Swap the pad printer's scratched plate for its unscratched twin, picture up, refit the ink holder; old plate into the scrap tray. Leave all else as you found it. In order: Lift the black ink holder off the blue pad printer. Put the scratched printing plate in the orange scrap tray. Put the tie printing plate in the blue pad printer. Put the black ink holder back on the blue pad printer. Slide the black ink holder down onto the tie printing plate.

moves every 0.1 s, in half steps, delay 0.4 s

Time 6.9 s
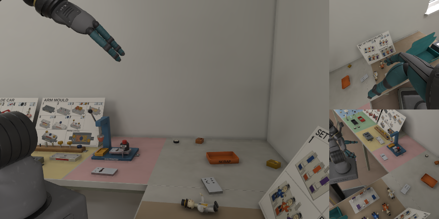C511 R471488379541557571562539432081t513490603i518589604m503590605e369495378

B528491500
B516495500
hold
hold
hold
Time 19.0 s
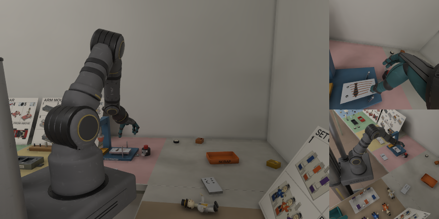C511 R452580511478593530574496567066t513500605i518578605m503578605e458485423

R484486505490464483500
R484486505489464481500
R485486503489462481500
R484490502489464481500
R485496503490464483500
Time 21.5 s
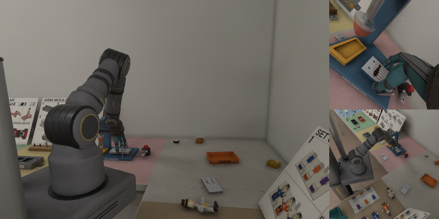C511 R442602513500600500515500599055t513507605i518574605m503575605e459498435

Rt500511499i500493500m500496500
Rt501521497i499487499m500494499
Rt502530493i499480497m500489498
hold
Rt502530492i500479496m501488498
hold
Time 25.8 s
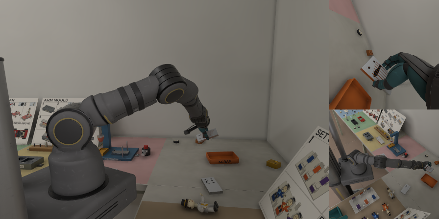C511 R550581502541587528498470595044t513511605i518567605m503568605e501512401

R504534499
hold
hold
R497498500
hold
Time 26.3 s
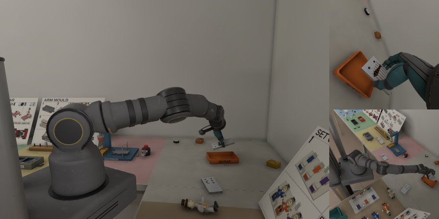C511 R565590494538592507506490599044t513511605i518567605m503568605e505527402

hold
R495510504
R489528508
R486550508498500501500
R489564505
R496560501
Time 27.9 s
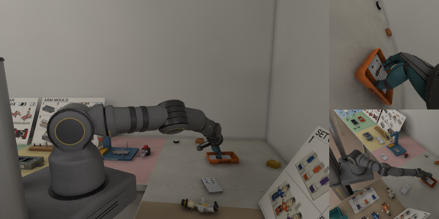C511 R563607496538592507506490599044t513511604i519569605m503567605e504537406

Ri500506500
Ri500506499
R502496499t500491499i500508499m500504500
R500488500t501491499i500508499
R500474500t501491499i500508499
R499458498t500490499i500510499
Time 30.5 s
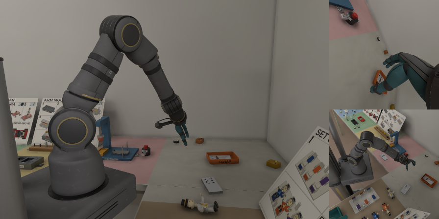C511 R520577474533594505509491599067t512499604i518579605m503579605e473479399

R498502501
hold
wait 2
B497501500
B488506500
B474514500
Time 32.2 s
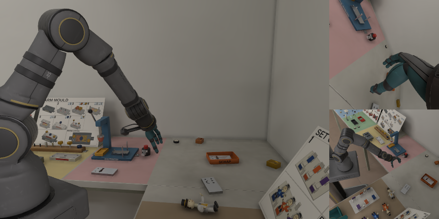C511 R490577455533594505508491599067t512499604i518579605m503579605e445479382

hold
hold
hold
R481500509500502503500
R460502517499502508500
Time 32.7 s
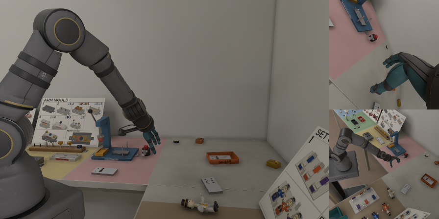C511 R489577455533594505508492599067t512499604i518579605m503579605e442479380

R430504529498504514500
R409504539497506517500
R393504543497508520500
R385506542498508521500
R383506536498508521500
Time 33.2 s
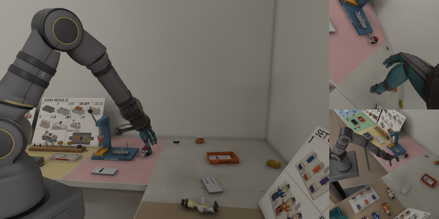C511 R484577457530595504510492599067t512499604i518579605m503579605e440479381

R380508533498508521500
R381510527498508521500
R383518523498508521500
R404544518500506517500
R428568513499504513500
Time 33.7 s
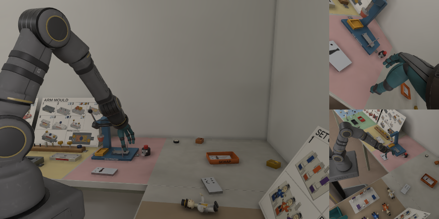C511 R458579466514599501517496599067t512499604i518579605m503579605e430477388

R460570507
R485556503
R497532500
R502514499
hold
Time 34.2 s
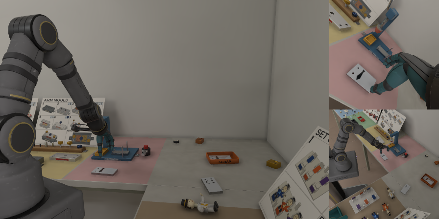C511 R434588471501600500522500597067t512499604i518579605m503579605e418479397

hold
hold
R498516501
R495534504t500502500i500499500
R495554504t500506501i500496501m500498500
R497560502t500503500i500497500
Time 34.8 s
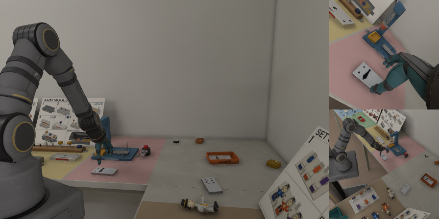C511 R434594471500600500522500597067t512499604i518579605m503579605e416483403

R499554498501500502500t500506501i500497501
R502540499t501515500i500491500m500495500
R502520499t500501500i501500500m500499500
R500508500500500500500t500509500i500494500m500496500
Rt500493499i500504499m500501500
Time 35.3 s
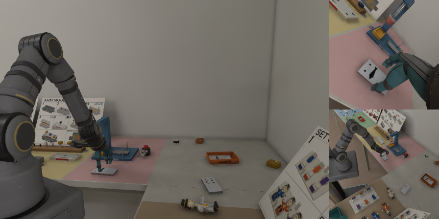C511 R432604471500600500522500598061t513503605i517576606m503577605e415488409

Rt500499500i500499500m500497500
Rt500496500i500497500m500492500
Rt500499500i500492500m500489500
Rt500503500i500499500m500500499
Rt501513499i500495499m500500499
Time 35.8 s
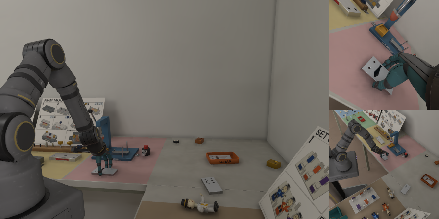C511 R432608471500600500522500598053t513508605i518572606m503574605e415491413

Rt501524496i500490498m500497498
Rt502530493i499483497m500493498
Rm500492499
Rt502530492i499479496m501488498
hold
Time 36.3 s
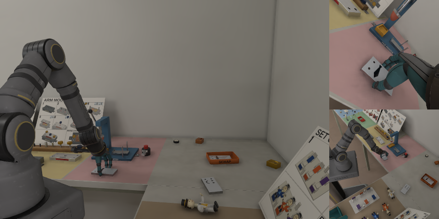C511 R432608471500600500522500598047t513509605i518568605m503570605e415491413

hold
Rm500488498
hold
hold
R502498499
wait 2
R503480498
R503458498
R504424502
R503402510
R511402539500498500500
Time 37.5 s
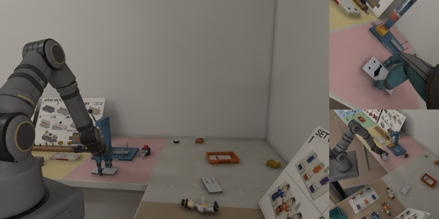C511 R432608471500600500522500598044t513512605i517568605m503569605e414491413

R520418572500496500500t502529493
R530436599500494500500
R532450613500494500500t502528493i500481497m500489498
R533456617501494502500
R531462618501494502500t502527494i500482497m500490498
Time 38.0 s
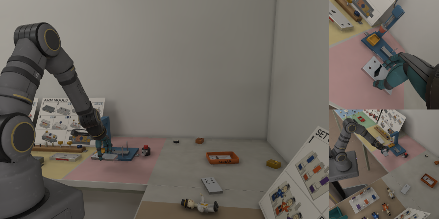C511 R433590475500600500521500598044t513512605i517568605m503568605e417482403

R528478610503494500500
R522502598503494500500t502526494
R509538563
R498564531
R493566507
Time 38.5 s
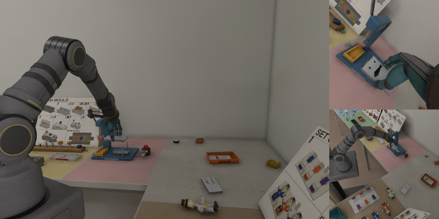C511 R441580502499600499517501599044t513511605i518568605m503568605e432491408

R493552500t502527493
R496532498
R496514498
R499504498
Rt502529493i499481496m501489497
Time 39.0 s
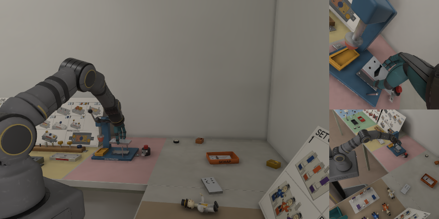C511 R442591513499600500515500599044t513511605i518568605m503568605e435505418

hold
hold
R499502498499500496500
R499508498500500493500
R497518500501500492500
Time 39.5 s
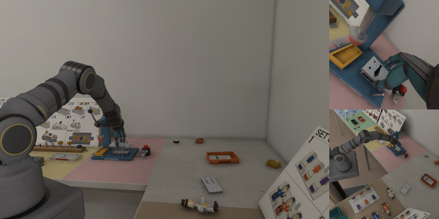C511 R442594513499600500515500599044t513511605i518568605m503568605e434507419

R500526500501500494500
R500524500t502528493i500482497
R502516499
R502510499
R502508499
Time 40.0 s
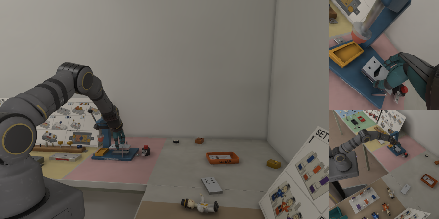C511 R441597513503600500515499599044t513511605i517568605m503568605e432508420

hold
hold
hold
R500500497t501521496i499486498m500492498
Rt500507500i500495500m500497500
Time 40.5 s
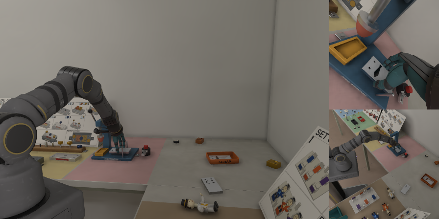C511 R441601513504600500515499599044t513511605i518568605m504568605e431511422

Rt500499500i500501500m500501500
Rt500499500i500501500m500501500
Rt500499500i500502500m500502500
Rt500498500i500502500m500502500
R500498500t500493500i500505500m500505500
Rt500494500i500506500m500506500
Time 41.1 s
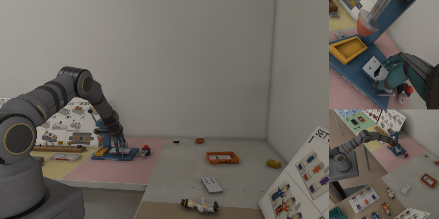C511 R441602513504600500515499599046t513510605i518569606m503569605e431511422

Rt500497500i500503500m500503500
Ri500499500m500499500
Ri500498500m500498500
hold
R502496499t500499500i500502500m500502500
R502478499m500502500
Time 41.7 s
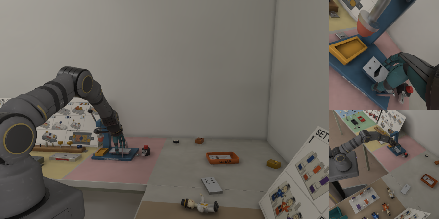C511 R441602513504600500515499599058t513504605i518574606m503574605e431511422

R502454499
R502426499
R503412498501504502500t500498500i500502500m500502500
R509424499506520508500
R514448499509538516500
R517472500512550521500
R517486500514552522500
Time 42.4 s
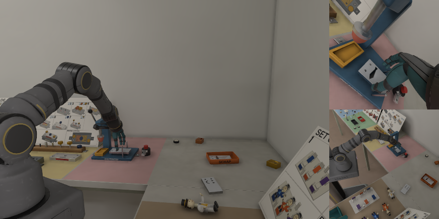C511 R441594513504600500515499599060t512503605i518576606m503576605e431507420

R519494499514554522500
R520496498514554522500
R522496496515554521500
R525494494517554517500
R526494491519554516500
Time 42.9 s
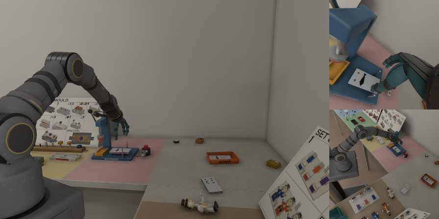C511 R444583513493599509543495590063t512502605i518577606m503577605e425499417

R529496489521554515500
R532496486522554514500
R535496484523554511500
R539496482523556508500
R540496481525556507500
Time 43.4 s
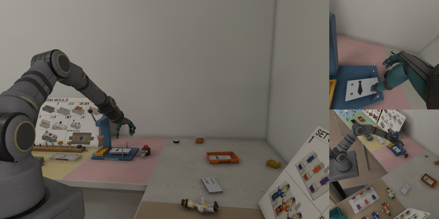C511 R448582513484595527578495562063t512502605i518577606m503577605e414499419

R543496481525554504500
R545496480527554503500e447546509
R545498477527554503500e455550510
R545504480524554502500e461560511
R540530491521546502500
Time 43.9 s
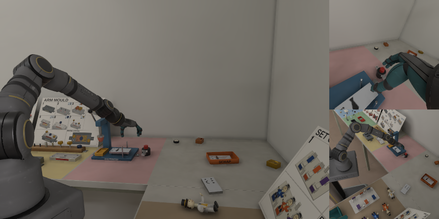C511 R457581510493586550598496521063t512502605i518577606m503577605e400504421

R534558503516534501500
R523568508510520500500
R511558509
R505534506
hold
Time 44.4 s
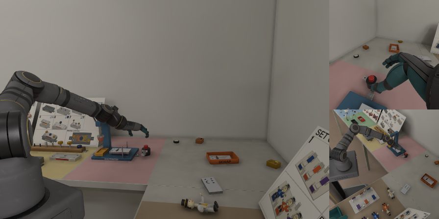C511 R468581506515575565598499479063t512502605i518577606m503577605e390517424

hold
hold
R506512508500498500500t500501500i500498500m500497500
R510528520501496502500i499500500m500499500
R512544531501496502500t500506500i500496500m500498500
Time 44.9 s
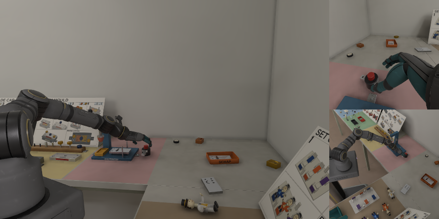C511 R471593508521572566595500470063t512502605i518577606m503577605e391529427

R513548535500494500500t500503500i500497500m500498500
R512546531t500504500
R510536525500496500500t500500499
R508522514t500504500i500497500m500498500
R505508506501498502500t500499500i500500499m500499500
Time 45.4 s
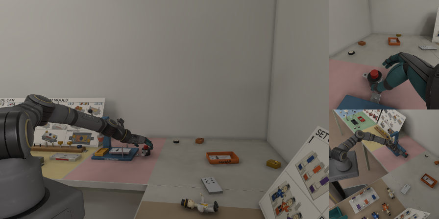C511 R472598512520572567596500472059t513504605i518575606m503576605e395533428

Ri500501500
Rt500502500i500498500m500497500
Rt500509500i500492500m500492500
Rt500511500i500488500m500488500
Rt500503500i500495500m500495500
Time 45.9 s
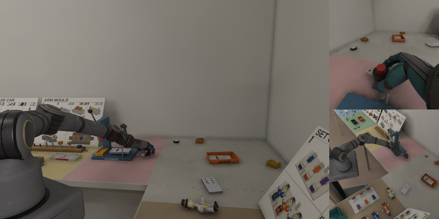C511 R474605517518572567597500474053t513507605i518572605m503573605e402541429

Rt500503500i500498500
Rt501509498i500496499m500499499
Rt501516497i499492499m500496499
hold
Rt501516497i499489498m500492498
Ri500488498
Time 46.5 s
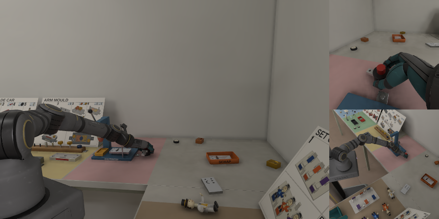C511 R474605517518572567597500474041t513512605i518565605m503566606e402541429

hold
Rt501516497
hold
hold
R500480500
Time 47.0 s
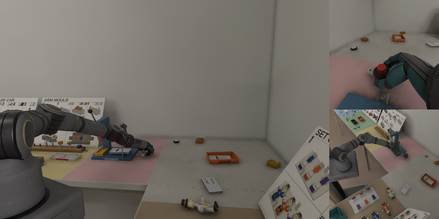C511 R474605517518572567597500474038t513514604i518564605m503565605e402541429

R500460500
R499434498
R495418496500498500500
R471416491499488498500
R442430488499480498500
R414456481498478497500
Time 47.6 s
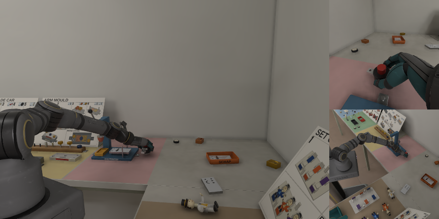C511 R474600517518572567597500474038t513514604i518564605m503565605e401539429

R403478479499482498500
R406494479499488498500
R418502483
R450512489
R478520494
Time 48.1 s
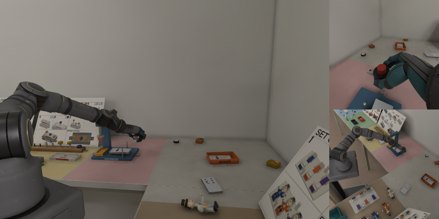C511 R461585515511572568599499486038t513514604i518564605m503565605e391523426

R499518498
R502510499
R502504499
hold
hold
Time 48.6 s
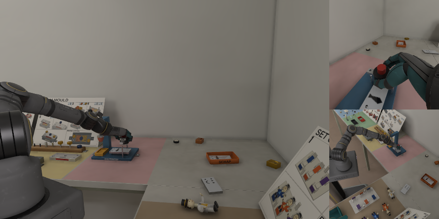C511 R447587512508572569599498490037t513514604i518564605m503565605e380522420

hold
R503502500500502503500
R503504500498502504500
R503508500
R503510500
R502512499
R502510499
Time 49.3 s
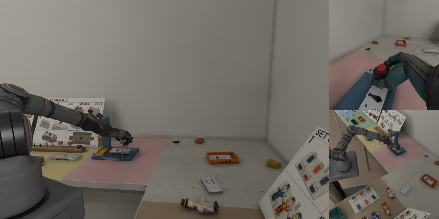C511 R447589512508573568599499489037t513514604i518564605m503565605e380523421

hold
R500504497
hold
hold
hold
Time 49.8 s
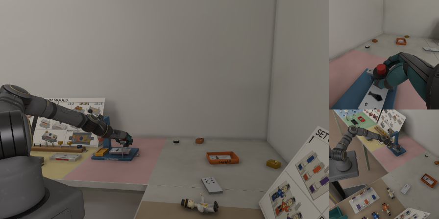C511 R448591512508573568599500489038t513514604i518564605m503565605e381525421

R500494497
R500488497501502502500
R500486497508502501500
R500488497517502500500
R502494496
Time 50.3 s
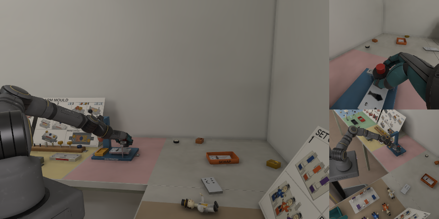C511 R448592512508573568599500489038t513514604i518564605m503565605e381525421

R502498499t500517497m501493499
R503504498
R502508499
R502510499
R502510499
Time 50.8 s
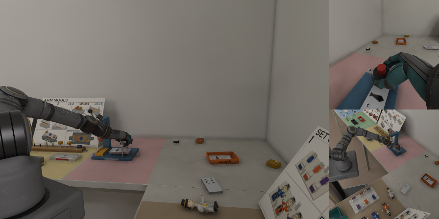C511 R447590512508568573599501488037t513514604i518564605m503565605e378526420

hold
R502502499
hold
hold
R502494499
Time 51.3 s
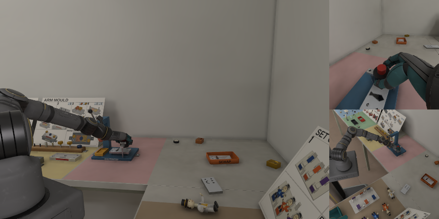C511 R447591512509568573599501488038t512514604i518564605m504565606e378527420

R502488499
R503482500487502502500
R504482502476502505500t503517497
R504486502479502505500
R503496500
R502504499
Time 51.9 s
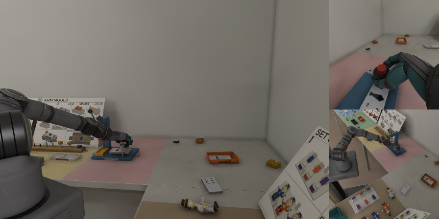C511 R447591512508568573599501488038t511514604i518564605m504565606e378527420

R500508500
R500510500
R502510499
hold
hold
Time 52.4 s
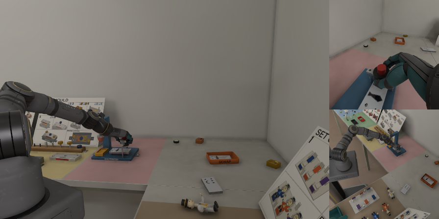C511 R448590512508576564599502486038t513514605i518564605m504565606e383522422

hold
R502494499
R502488499502500499500
R502484499509500499500
R500486497515498497500
R502494499513498498500
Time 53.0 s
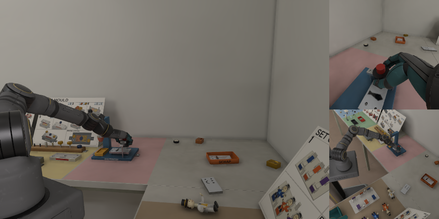C511 R448591512507576565599502487038t514514605i518564605m504565605e383523422

R502500499
R502504499
R502508499
R502510499
R502510499
